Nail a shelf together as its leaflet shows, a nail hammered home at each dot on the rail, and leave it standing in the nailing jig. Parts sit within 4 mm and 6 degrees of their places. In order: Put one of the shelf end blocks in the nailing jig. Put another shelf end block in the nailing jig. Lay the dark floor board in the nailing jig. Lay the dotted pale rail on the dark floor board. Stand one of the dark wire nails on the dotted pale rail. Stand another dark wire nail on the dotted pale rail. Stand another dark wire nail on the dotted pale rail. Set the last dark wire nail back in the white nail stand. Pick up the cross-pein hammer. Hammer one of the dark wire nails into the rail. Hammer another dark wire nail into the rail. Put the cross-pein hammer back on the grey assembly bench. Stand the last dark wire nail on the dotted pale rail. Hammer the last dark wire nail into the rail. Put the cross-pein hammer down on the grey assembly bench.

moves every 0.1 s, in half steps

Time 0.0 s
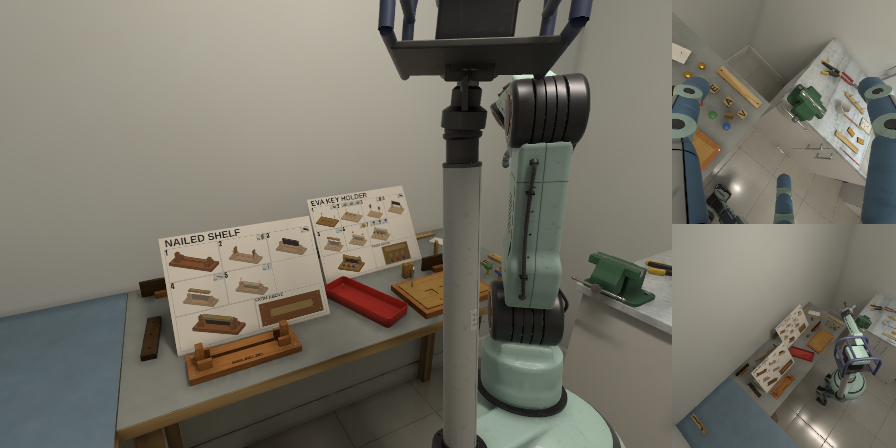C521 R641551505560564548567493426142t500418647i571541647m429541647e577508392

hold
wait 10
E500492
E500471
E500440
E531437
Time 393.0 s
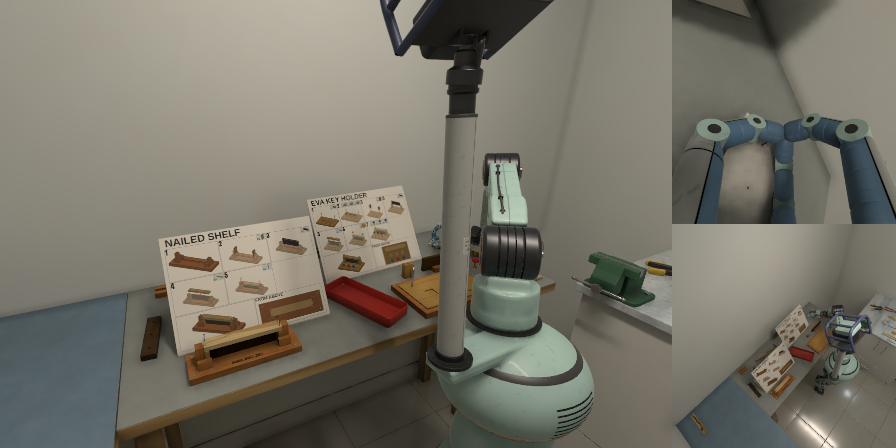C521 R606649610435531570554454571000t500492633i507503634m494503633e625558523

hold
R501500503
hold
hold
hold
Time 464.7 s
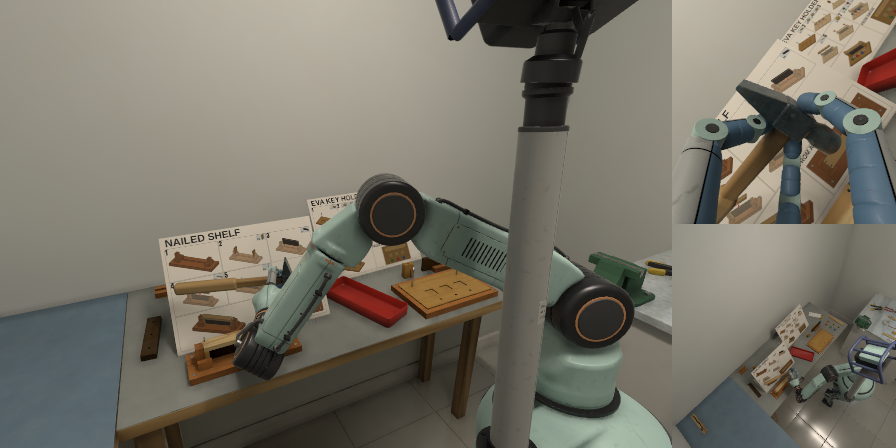C521 R468611446501497600518598503026t500483644i533504647m496513642e520544389

R520522498
hold
hold
R499480502497500501500
R495456507494500500500t500525485
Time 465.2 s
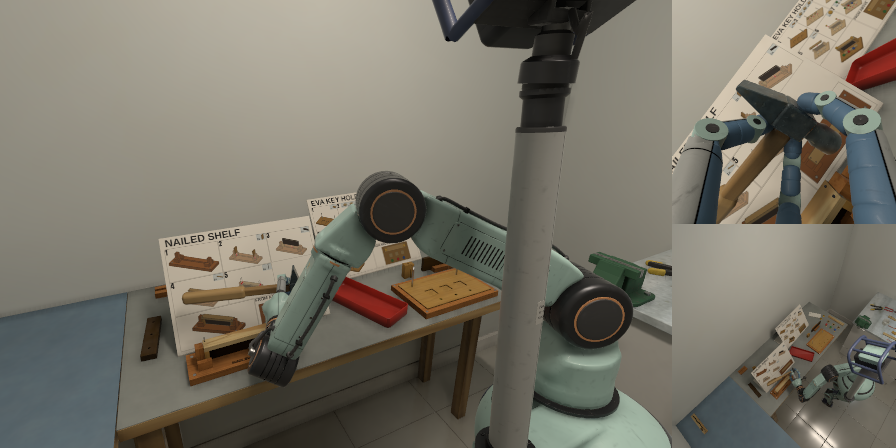C521 R471613446500499600518598501026t500484644i533504647m496513642e521542389

R482432527474500500500
R470418550452500500500
R467414562442498499500
R474420563438498498500
R482424558435498499500
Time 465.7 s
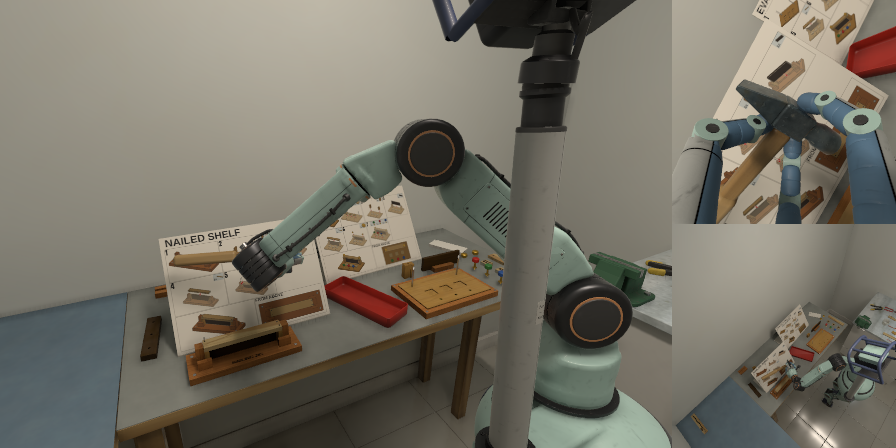C521 R464594459500540592519590460026t500483644i533504647m496513642e537521398

R493432549437498500500
R504438543438498498500
R514446538436498497500
R527454533436498497500
R537462526436496497500
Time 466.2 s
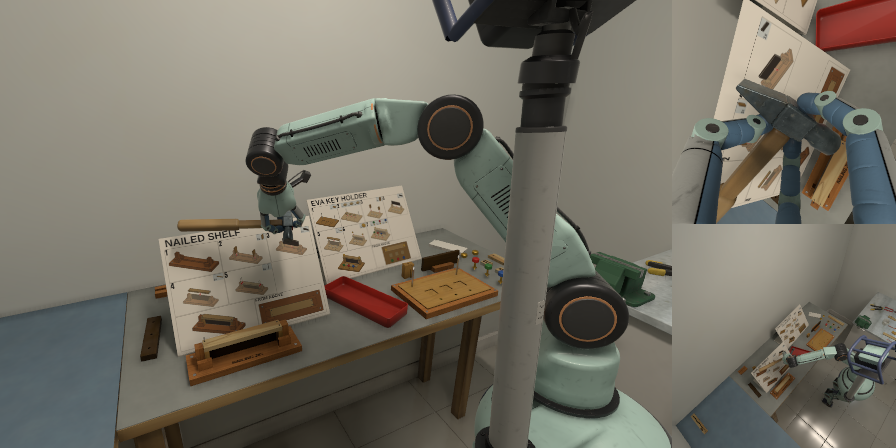C521 R466580470501585552521551417026t500483644i532504647m496512642e548515410

R551468519436496497500
R559478514438498498500
R555486508447500497500
R544492503460500496500
R524498499479498498500
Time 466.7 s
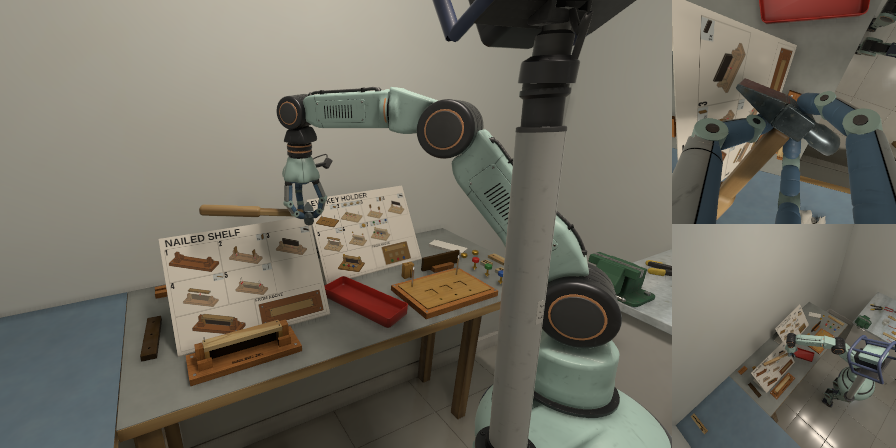C521 R480574472501600504523504403026t500483644i532504647m495512642e552517422

R510500498
R503500497499500497500
hold
hold
hold
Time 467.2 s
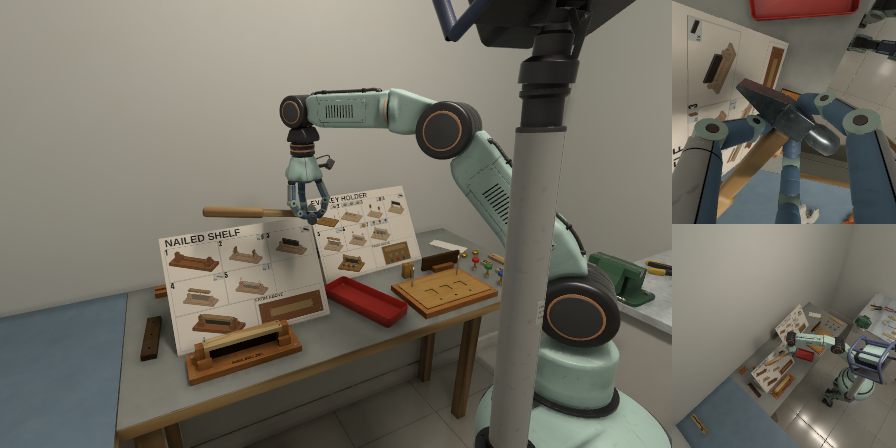C521 R481575472502600501524500403026t500483644i532504647m495512642e552518423

Rm523476474
R502498496
hold
hold
hold
B503499500
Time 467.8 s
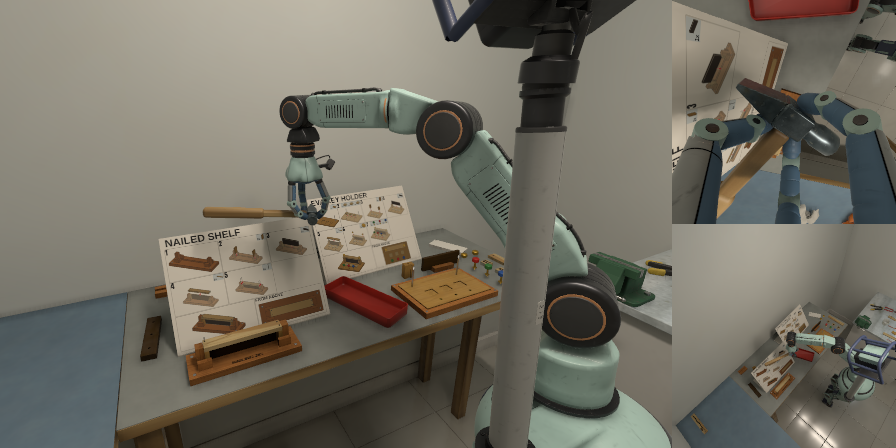C521 R481575471502600501524500403026t500483644i532504647m495512642e552517423

B513496500
R501498503 B526492500
B539488500
B549485500
B555482500
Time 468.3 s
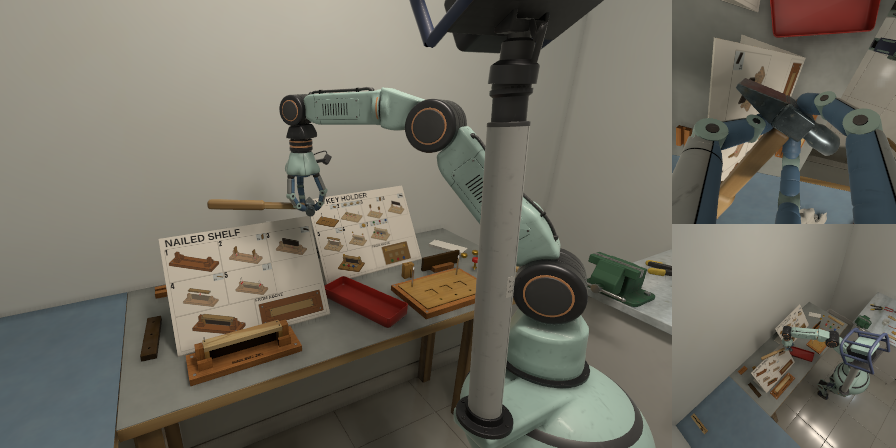C521 R478575491502600501524501403026t500483644i532504647m495512642e550517439

B557482501
B556483501
B551484500
B541487500
B531490500
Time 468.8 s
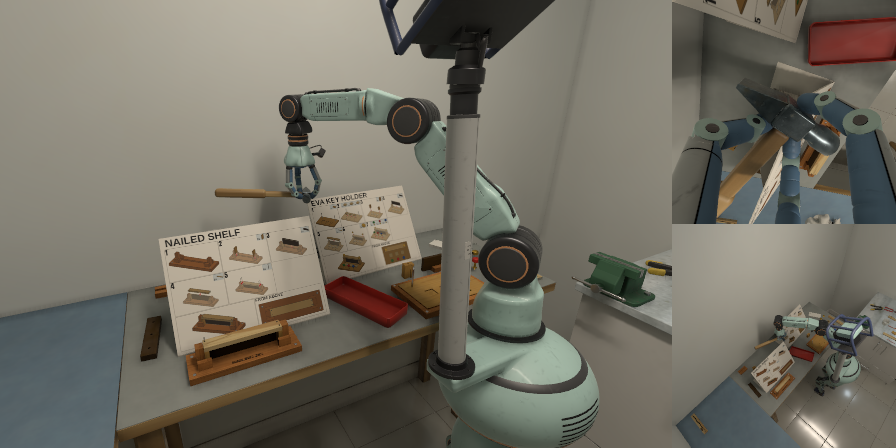C521 R474575520502600501524500403026t500483644i532504647m495512642e545517469

Rt500525485m524477473 B518494500
hold
hold
hold
hold
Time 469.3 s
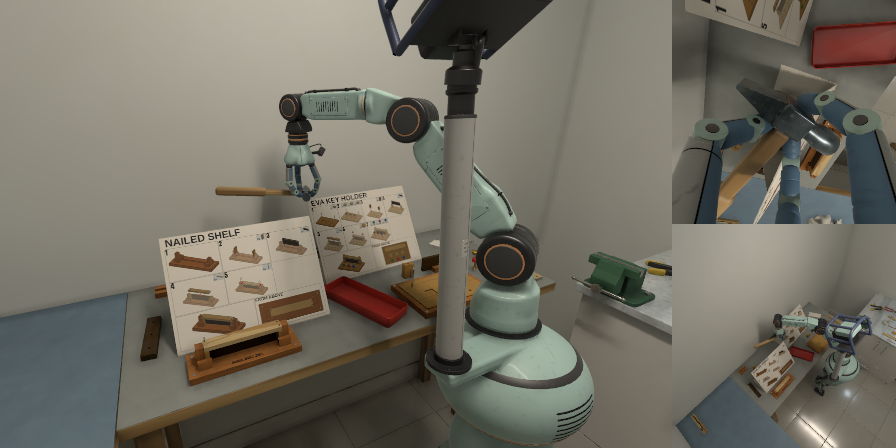C521 R474575521502600501524500403026t500483644i532503647m495512642e545517474

hold
hold
hold
hold
hold
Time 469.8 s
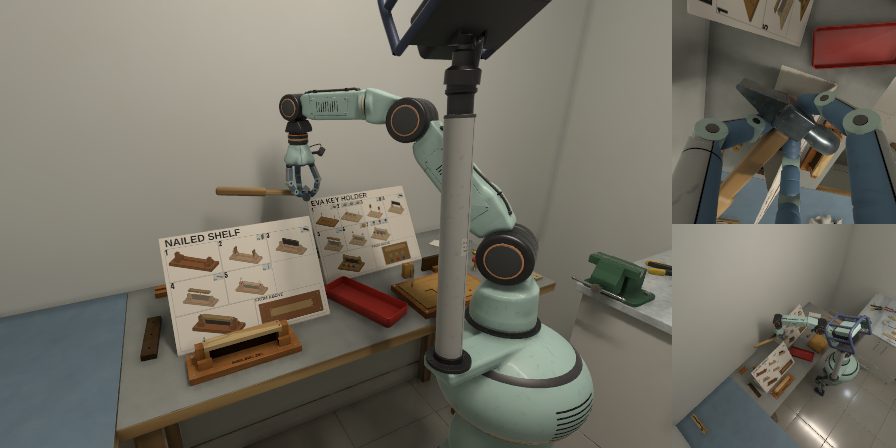C521 R474575522502600501524500403026t500483644i532503647m495512642e545517474

hold
R480518511
R458542522
R440564529500498500500
R431576530500498500500
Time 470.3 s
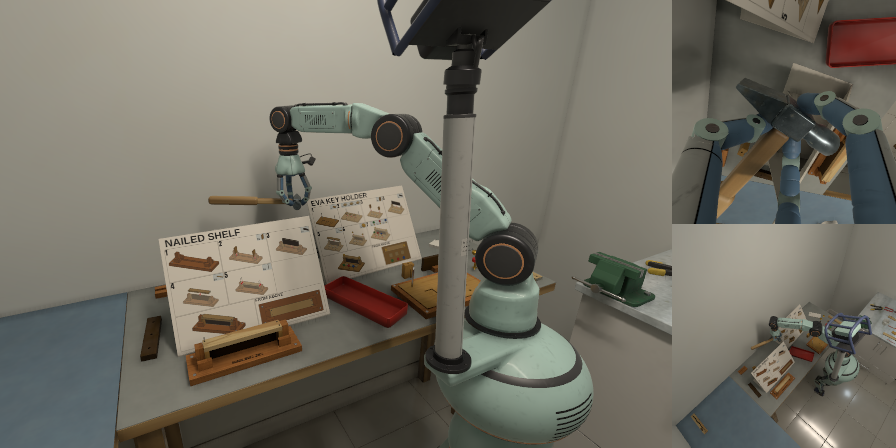C521 R464585527503600501524500403026t500483644i532503647m495512642e537527478

R434588522
R442594515500498500500
R453600508
R461606505
R476604505
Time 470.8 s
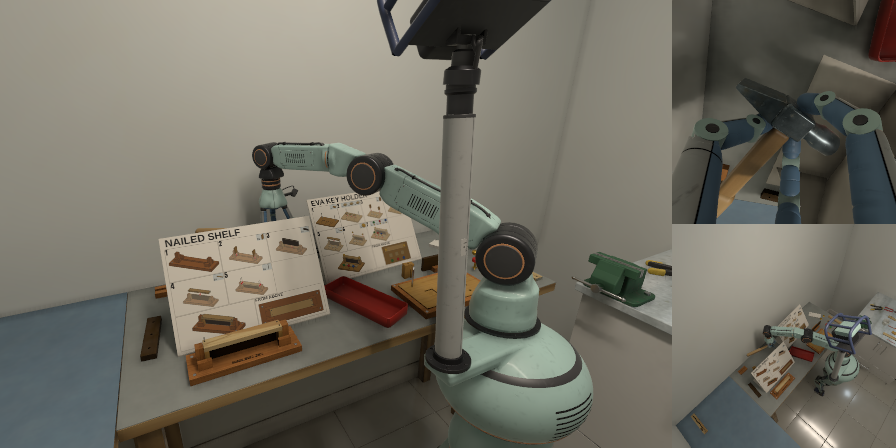C521 R450613530504600500526499403026t500483644i532503647m495512642e523552483

R492606510502498501500
R512606518
R530598528
R544588534
R550574536
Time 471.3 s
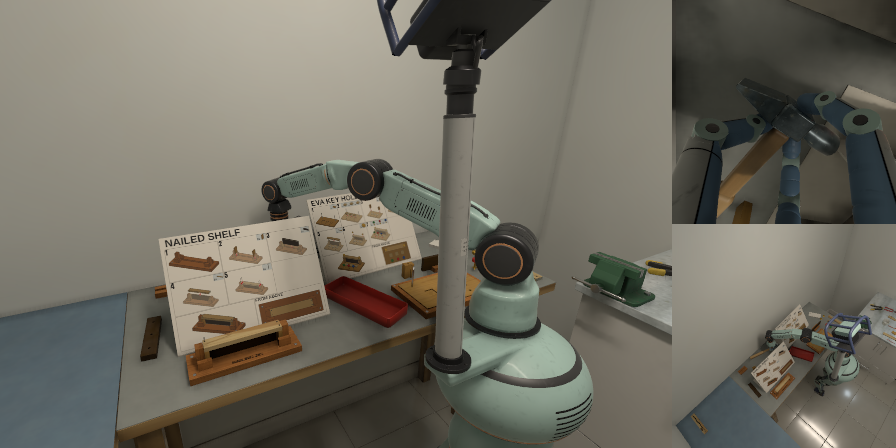C521 R457641537504600501527500404026t500483644i532503647m495512642e523556487

R546558530500498500500
R537544520
R522524509i450485467m525477472
hold
hold
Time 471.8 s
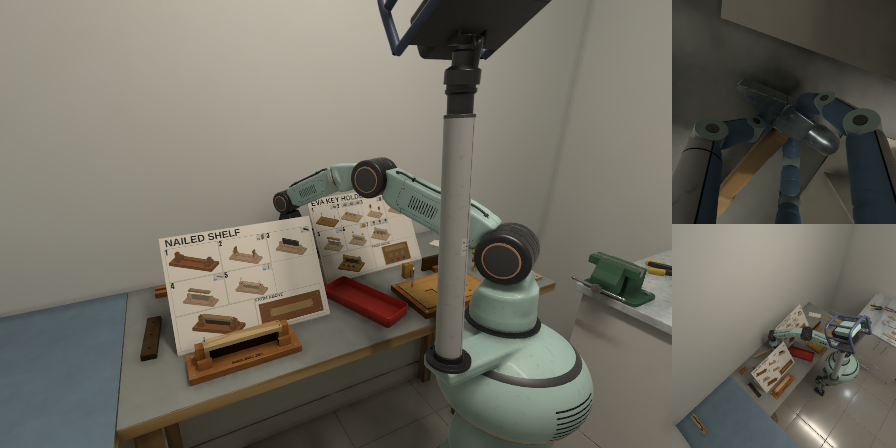C521 R463649540504600501527500404026t500483644i532503646m495512642e526556491

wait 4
R500496500
hold
hold
R500508500
R500518500
R500520500
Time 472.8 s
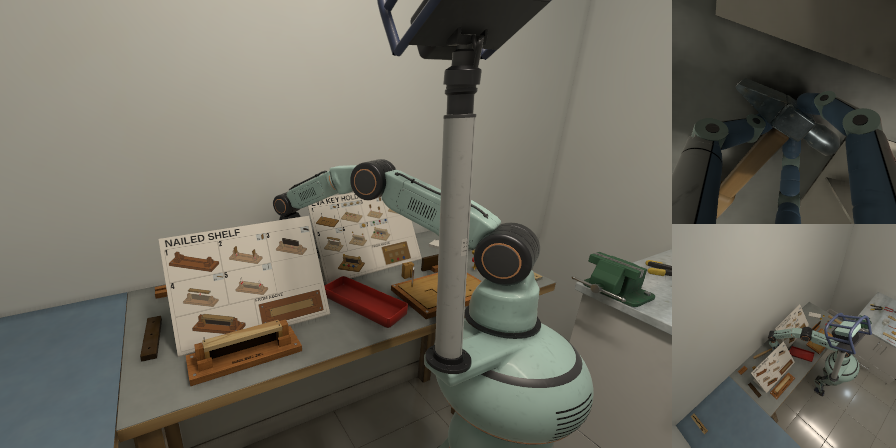C521 R463652540504600501527500404026t500483644i532503646m495512642e526557491

R500512500
R500504500
hold
Rt499524486
hold
R500500500t499519490i461484477m521483480
Rt500507497i485495495m508493494
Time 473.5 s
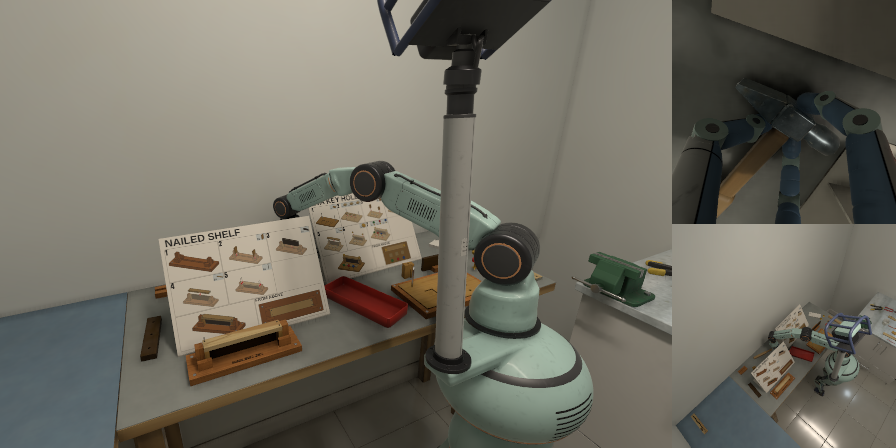C521 R463654540504600501527500404026t500482645i533503646m495512642e525559492

Rt500499500i500501500m499500500
Rt500497500i502502500m497502500
Rt500496500i503503500m496502500
Rt500483501i508512500m477509503
Rt500480500i507513499m474507503
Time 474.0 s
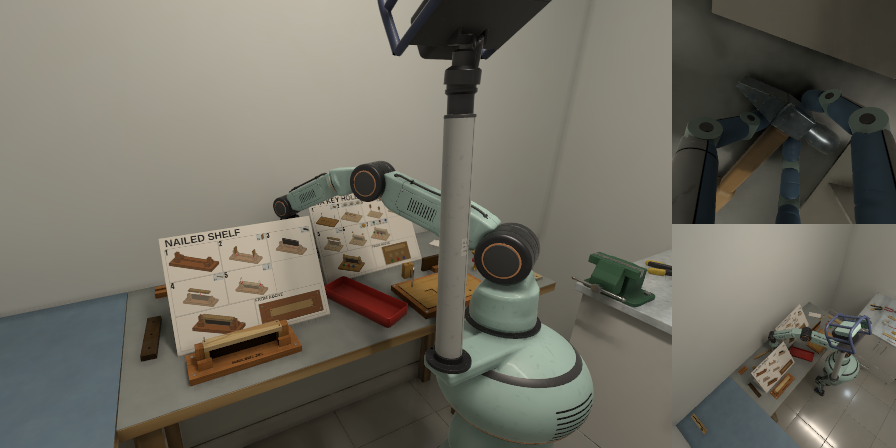C521 R463654540504600501528500404040t500474646i538508647m488515644e525559491

Rt500486501i500512500m480504503
Rt500496500i493505500
Rt500501501m496500501
Ri495500500m496500501
hold
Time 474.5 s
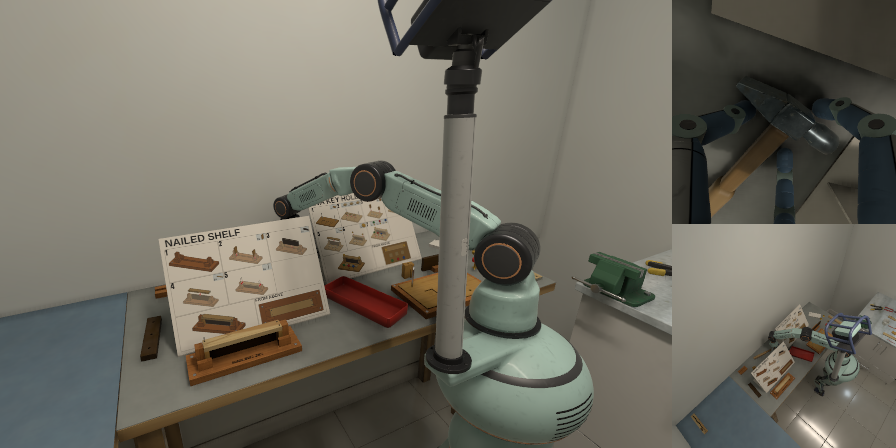C521 R463654540504600501527500404060t500462647i534519647m469519646e525558492

Rm496500501
Ri499500500
R498500499501502498500m496501501
R498490499
R496478498
R496470498m501500500
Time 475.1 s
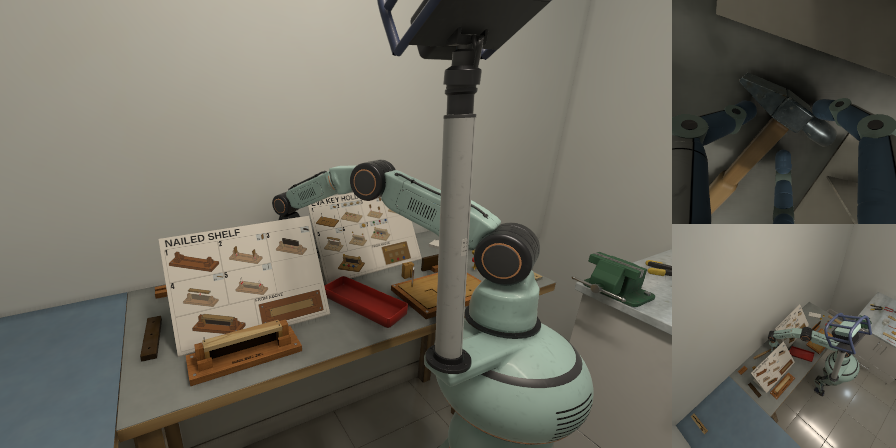C521 R463651540504600501527500404062t500462647i534519647m465519647e525558491

R496472498
R498482499i497500500
Ri499500500
hold
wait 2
R479488493
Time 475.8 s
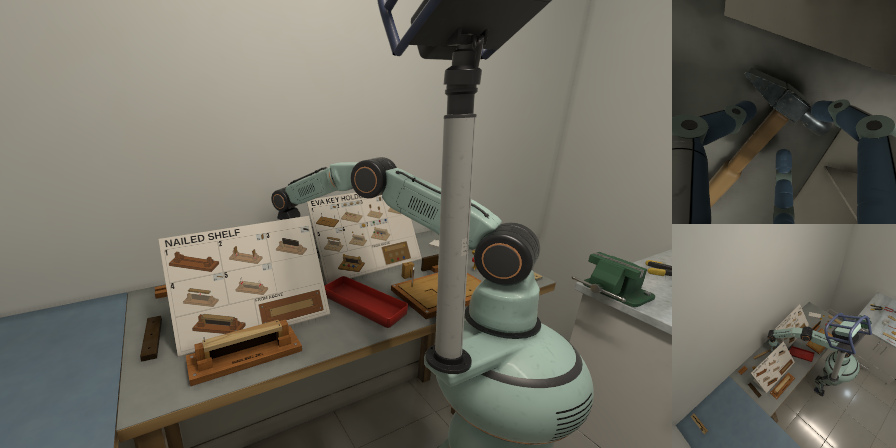C521 R462647540504600501527500404060t500462647i533519647m466519647e526556491

R459472485
R443456476
R442442473
R463422476499506502500
R491404481499512502500
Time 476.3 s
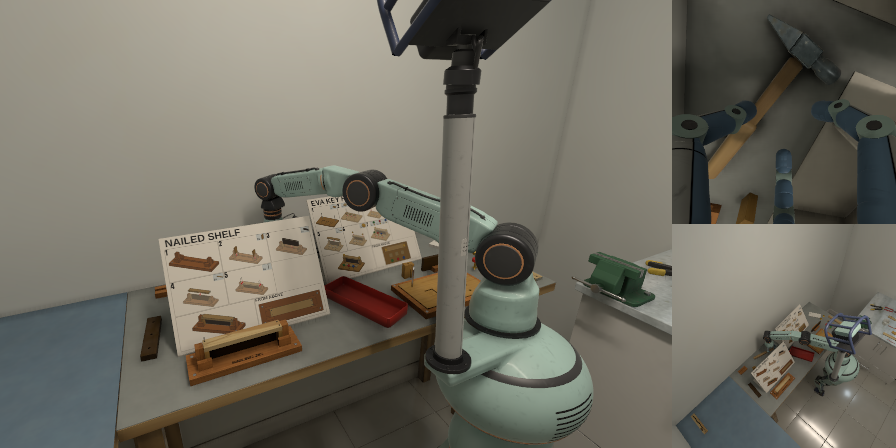C521 R450634534504600501525500403060t500462647i533519647m466519647e520563486

R512390488499512502500
R522390490499514502500
R524390490499514502500
R524390490499514502500
R524388489499516502500
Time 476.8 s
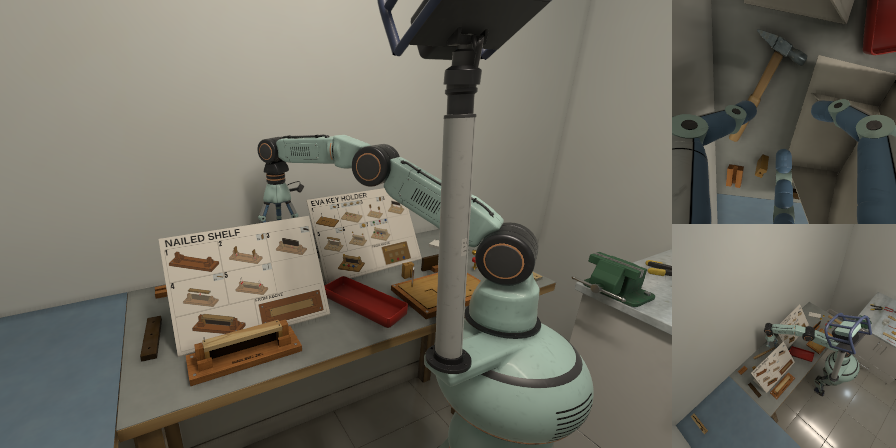C521 R455603531502600501512500401060t500462647i533519647m466519647e526544483

R526392489499518502500
R532396492499526502500
R542400494499536502500
R552420496498550499500
R558442496498560499500
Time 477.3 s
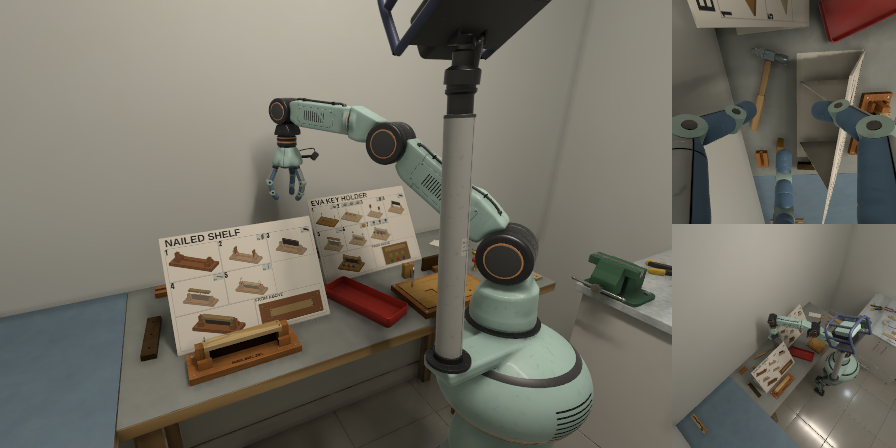C521 R465576529500600500481500402060t500462647i533519647m466519647e535530480

R559462499500564500500
R563474500500566500500
R570486499498566499500
R580494501498566499500
R591502499499566497500
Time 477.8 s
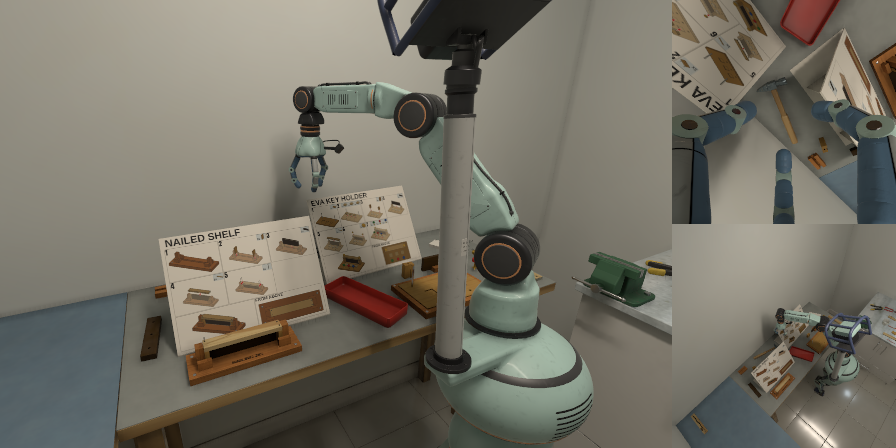C521 R483570529499600500428499431060t500462647i533519647m466519647e552513475

R602508499501566498500
R609514498501564498500
R607518497498560499500
R591516499498552499500
R567512500501538498500
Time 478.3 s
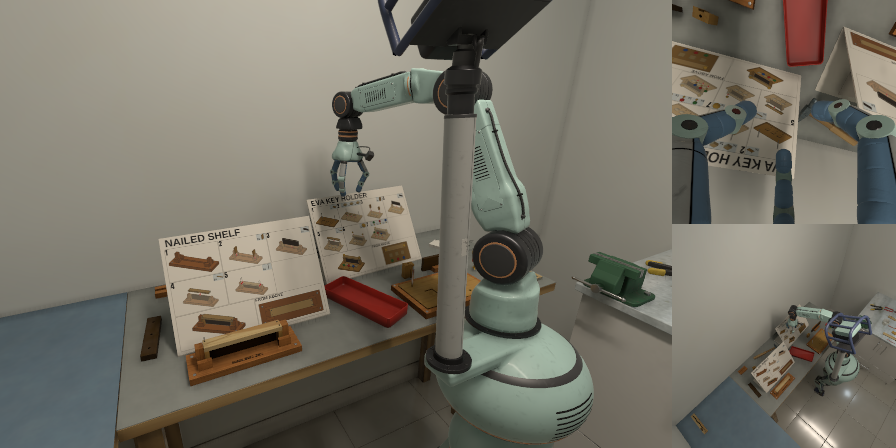C521 R511574528499600500402499482060t500462647i533519647m466519647e571501466

R533506499501520498500
R509502499
hold
hold
hold
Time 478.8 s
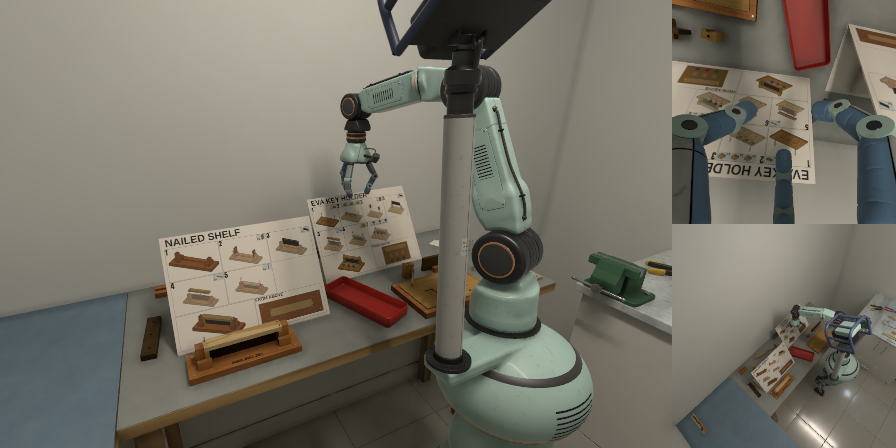C521 R515574528500600500400500491060t500462647i533519647m466519647e574500464

Rt500494502i506503502m495503502
Rt500480503i518510503m483510503
Rt500467502i530517501m471517501
Rt500463498i531518498m469518498
Rt500477496m479513496
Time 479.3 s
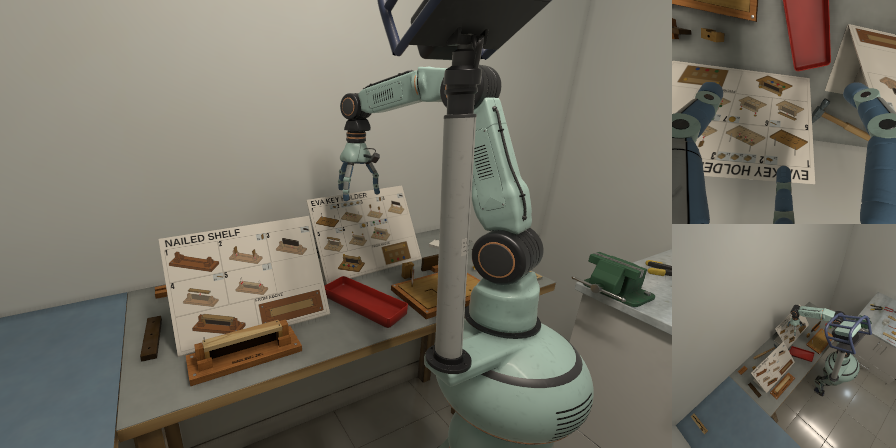C521 R515574528500600500400500490135t500423649i565537649m435537649e574500465

Rt500489497i510506497m490506497
hold
hold
hold
R528498501500518500500t500506500i495497500m505497500
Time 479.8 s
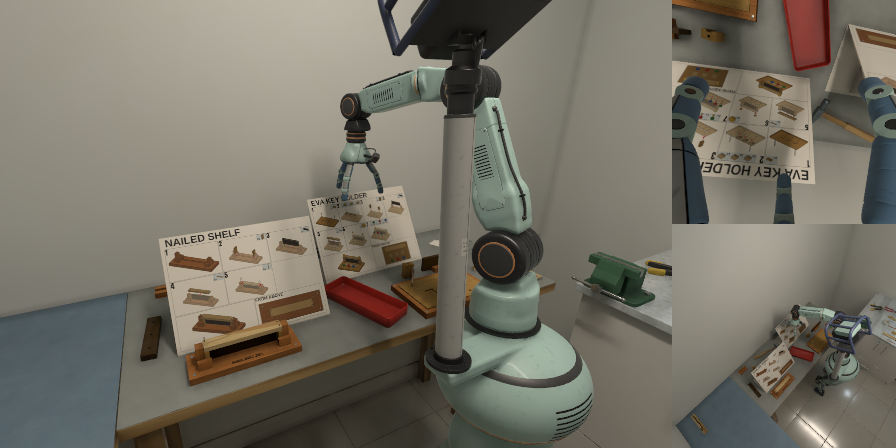C521 R516574528500600500400500492142t500418647i570541647m430541647e574500465

R558496502500538500500t500513500i490494500m510494500
R583494504500552500500i490494500m509494500
R594496509498560499500t500509499i491495499m509495499
R596502519498564499500t500506500i491495500m509495500
R596510525501566498500t500505500i490494500m509495500
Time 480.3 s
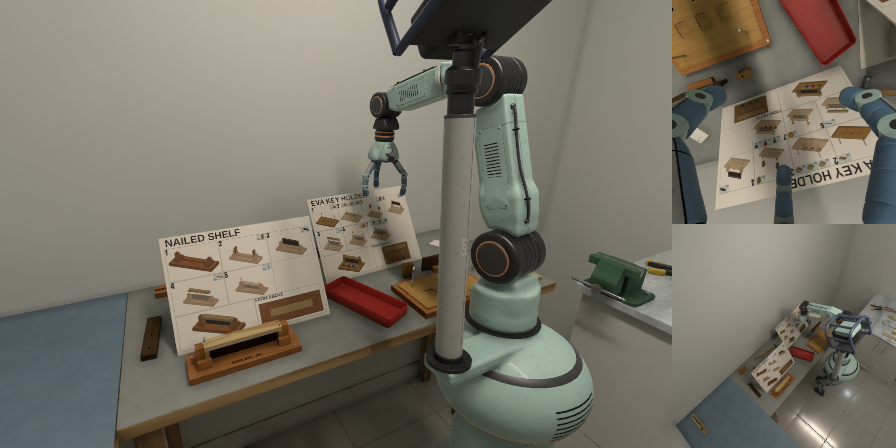C521 R539574531499600500410499544112t500434647i555532647m445532647e583496458

R593518532501566498500t500506500i490494500m510494500
R590522538498566499500t500507500i490494500m509495500
R589530546498566499500t500508500i490494500m510495500
R585538555501564498500t500508500i490494498m510494499
R584544563501564498500t500508500i490494494m510494496
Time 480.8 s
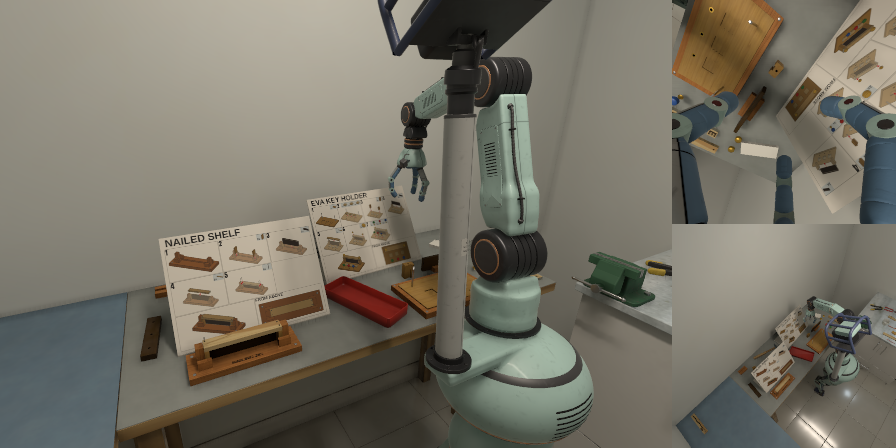C521 R564582543499600499453500588081t500446647i539522646m460523646e587496461

R582550569501564498500t500508500i490494490m510494491
R579556575501564498500t500508500i489494488m511493487
R575562579501562498500t500511494i490494492m510494490
R569566583501560498500t500512491i491495496m509495495
R565568588501558498500t500512488i492495498m509495498
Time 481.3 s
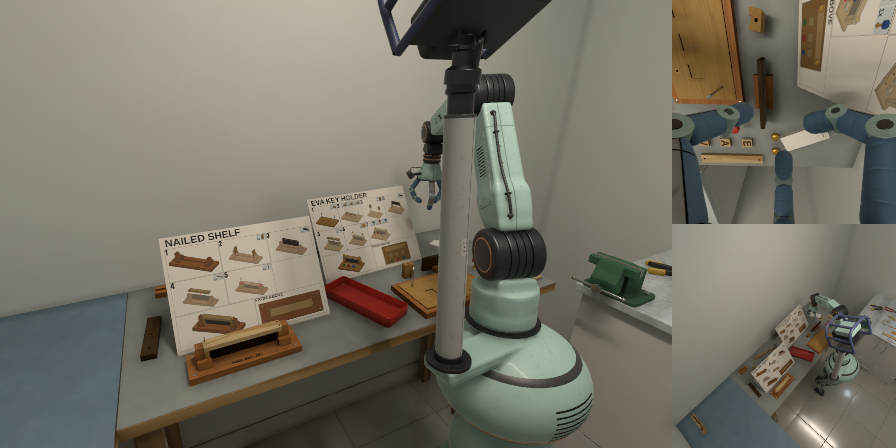C521 R585598564499600499511501599045t500462640i523513633m476514633e589504481

R559570588501554498500t500512491i489494499m511494499
R556572589501552498500t500509495i495497500m509495500
R551572591503550499500t500507498i496498500m504498500
R548576592503548499500t500505500i497498500m503498500
R546578593503546499500t500505500
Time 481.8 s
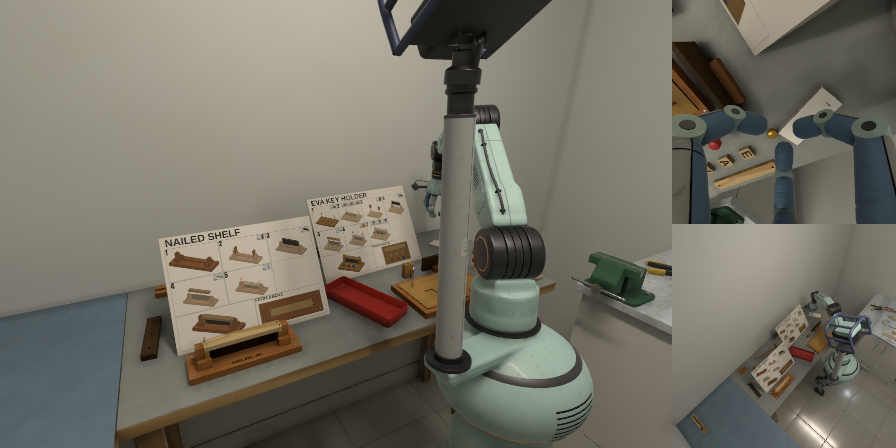C521 R600618588500600499556501583023t500475633i515508633m486508633e595523505

R543578594503544499500t500507500
R537578587503540499500t500506500
R531578576503534499500t500505500
R518568549503522499500t500501499i498499499m502499499
R506552522t500503498i494497497m505497497
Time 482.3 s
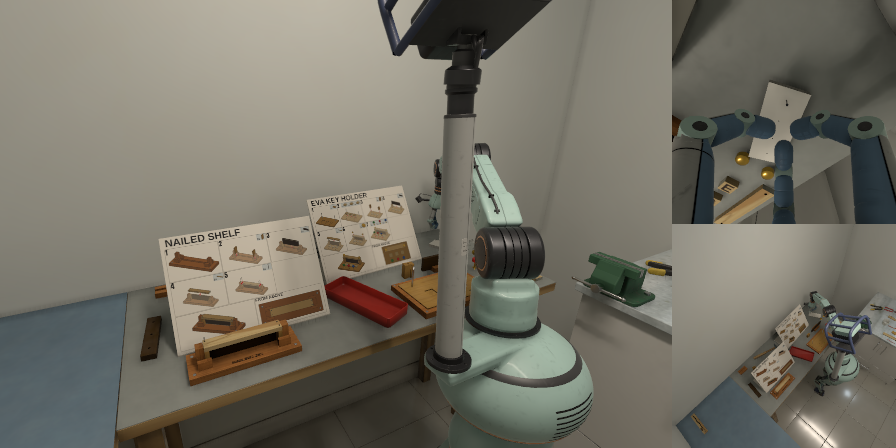C521 R609638607500600499579500562015t500482632i513507632m488507632e601551523

R498524506t500501499i498499499m502499499
Rt500502501i502501501m498501501
R497500501500500500500
hold
hold
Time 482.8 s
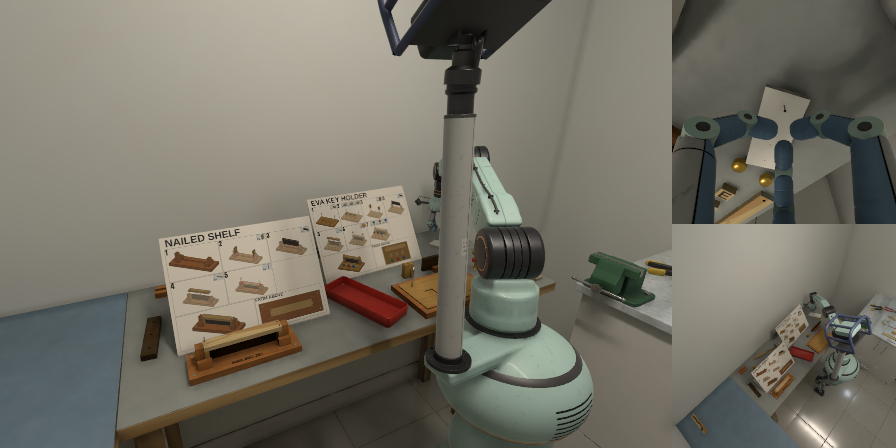C521 R609640607500600500579500562014t500485633i513507632m487507632e601553524

R500518500
R501536498
R501540498
R500534500
R500528500
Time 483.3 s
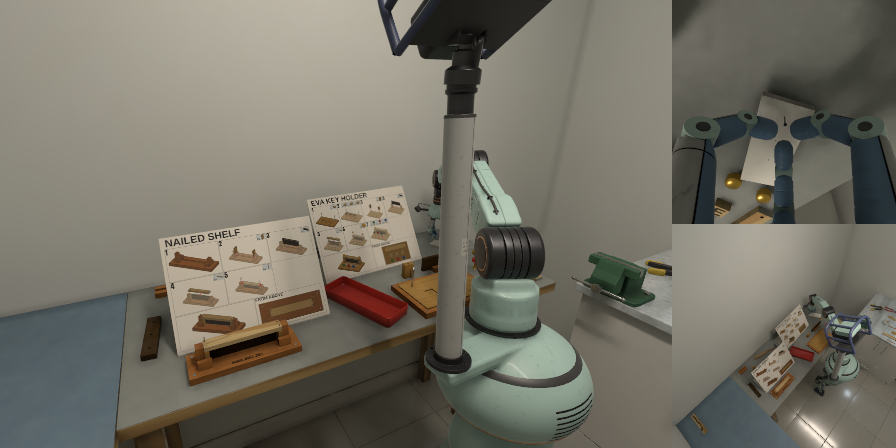C521 R609648607500600500579500562014t500485633i513508632m487507633e601556525

R500522500
R500514500
R500510500
hold
hold
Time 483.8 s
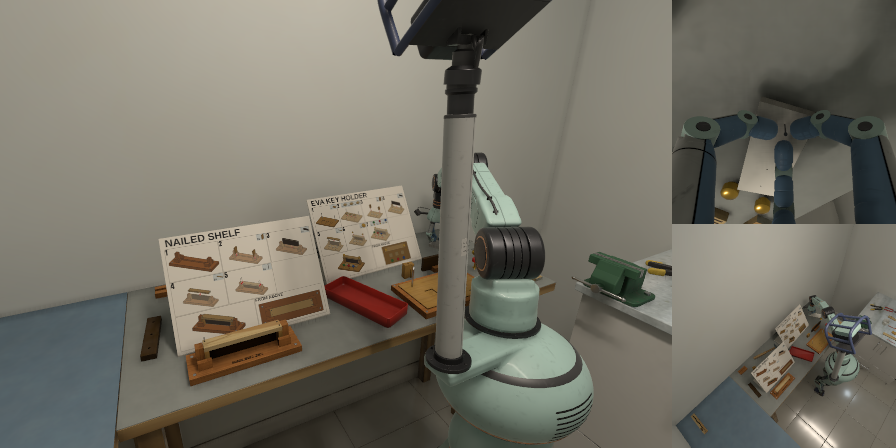C521 R609651607500600500579500562014t500485633i513508632m487507633e601558526

hold
Rt500505500i496498500m504498500
hold
Rt500505500i496498500m505498500
Rt500505500i496498500m505497500
Rt500505500i496498500m504497500
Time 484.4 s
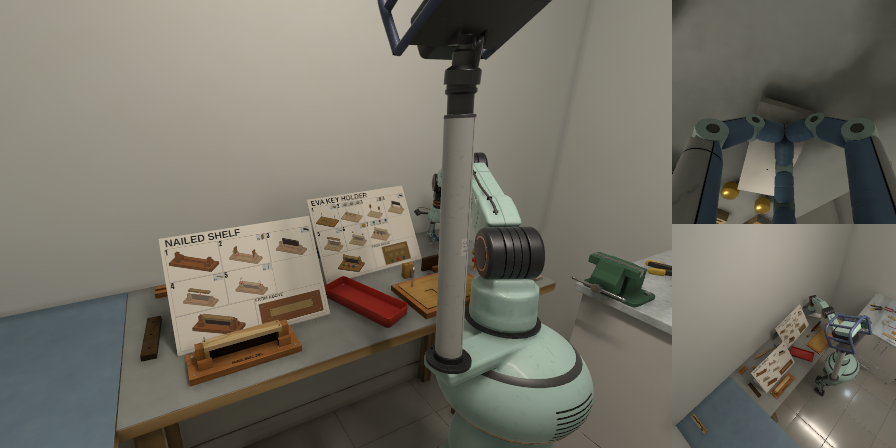C521 R609651607500600500579500562002t500492633i508505633m492505633e601558526

Rt500505500i496497500m504497500
Rt500502498i497498497m503498497
R500502500t500507493i490494491m511494490
Rt500511489i484491485m517491483
Rt500510492i486492488m515492487
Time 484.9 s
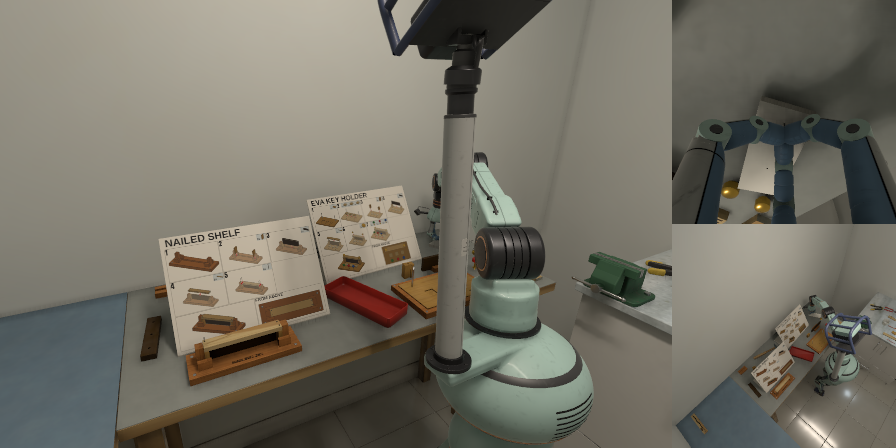C521 R609651607500600500579500562000t500495631i506503631m494503631e601558526

Ri487493489
Rt500510492i486493488m515491487
Rt500511492m515491486
Rt500511491i485492487m516491485
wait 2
R500496500
R500486500
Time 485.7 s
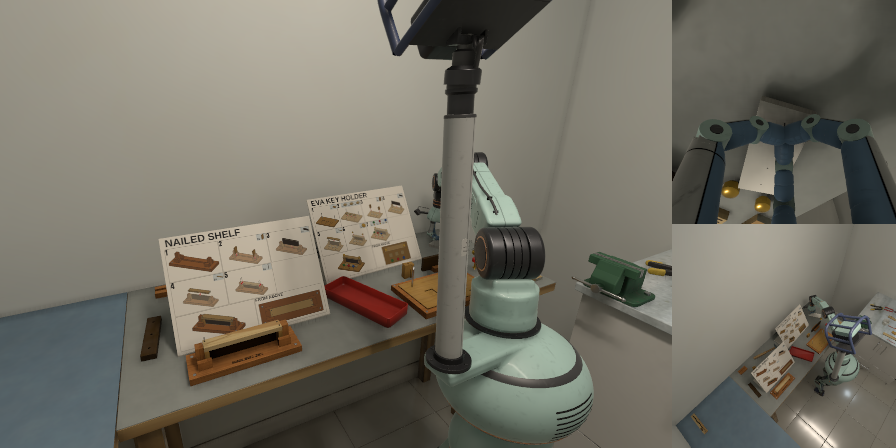C521 R609651607500600500579500562000t500495631i506503631m494503632e601558526

R500470500
R500460500
R500462500
R500468500t500512490
R500482500
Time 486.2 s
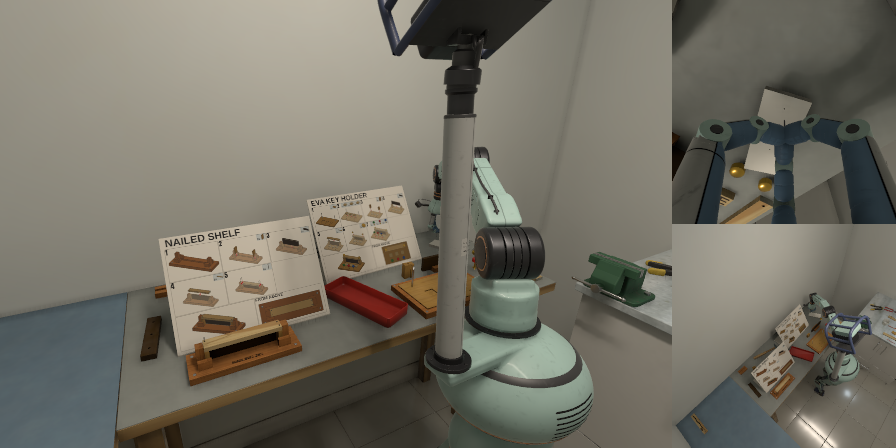C521 R609642607500600500579500562000t500495631i506503631m494503632e601553524

R500494500
hold
hold
Ri485492488
hold
R500498485
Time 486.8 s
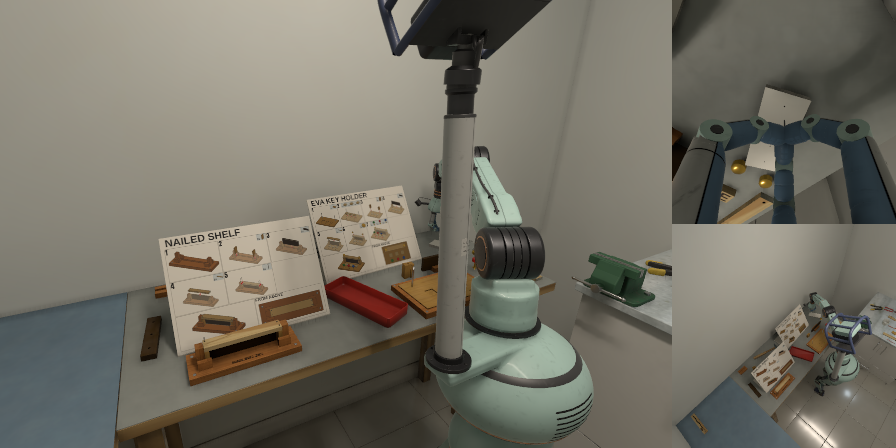C521 R609641607500600500579500562000t500495631i506503631m494503632e601553524

R499492456
R496484427
R495480404
R495478394
R495478394t500512489i486493489
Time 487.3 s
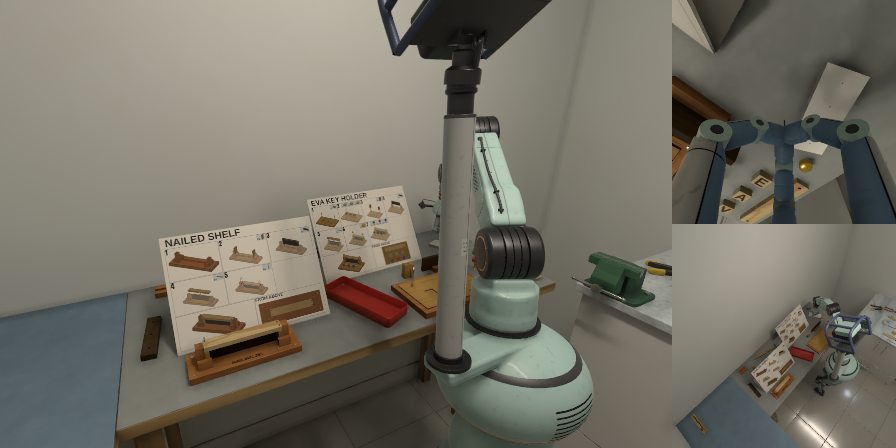C521 R608636584500600501579500562000t500495631i506503631m494503632e599530512

R495480403
R498484423t500511491
R499490450
R500496480
R499500497
